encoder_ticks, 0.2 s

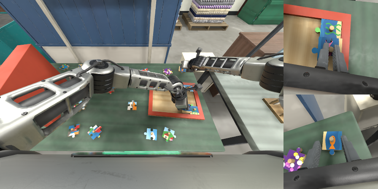R joints 75 37 -111 58 -136 26 69, 671 -323 58, 71 -7 -70, -10 -100 0, 44. L joints 69 -14 -108 63 -86 38 -28, 343 -252 50, -11 -56 -82, -98 19 0, 10. Torso joints 475. Base. Head 0 57. Camera 110 0 534, 55 0 -84, 0 -100 0
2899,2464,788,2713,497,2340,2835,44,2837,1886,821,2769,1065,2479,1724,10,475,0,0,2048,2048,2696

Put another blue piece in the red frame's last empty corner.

2899,2464,789,2712,497,2341,2836,44,2836,1886,821,2768,1064,2478,1724,0,475,0,0,2048,2049,2695
